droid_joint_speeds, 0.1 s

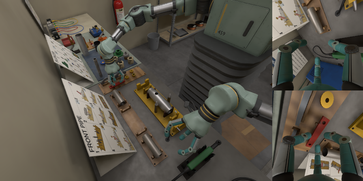R joints 76 46 -96 63 121 -81 -52, 581 -370 48, 0 18 -98, 0 98 18, 41, tips 0 -28 146, 24 14 146, -25 14 146. L joints 78 46 -91 119 69 -86 107, 566 172 166, 57 -7 -82, -82 -5 -57, 68, tips 0 42 147, 36 -21 147, -36 -21 147. Torso joints 485. Base. Camera 764 255 687, -30 -57 -76, -84 53 -7

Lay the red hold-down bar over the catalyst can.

[-0.11, -0.06, 0.03, -0.11, -0.05, 0.08, -0.08, 0.71, 0.000, 0.000, 0.000, 0.000, 0.000, 0.000, 0.000, 0.000, 0.000, 0.00, 0.00, 0.00, 0.00, 0.00, 0.00, 0.00, 0.52, 0.000, 0.000, 0.000, 0.000, 0.000, 0.000, 0.000, 0.000, 0.000, 0.000, 0.000, 0.000, 0.00]
